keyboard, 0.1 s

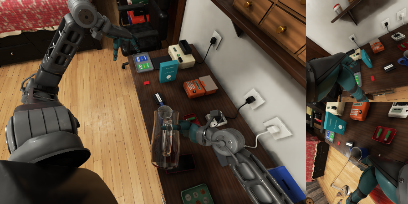R 50 495 175, -98 15 12, 19 85 49, 96, tips 15 -8 123, 21 107 124, 4 103 126, -13 106 122. L -122 402 485, 0 100 0, -85 0 -53, 96, tips 15 12 123, 21 -106 124, 4 -106 125, -13 -107 122. Base. Camera 679, 0 87 49, 100 0 0

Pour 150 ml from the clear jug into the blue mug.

R> x13
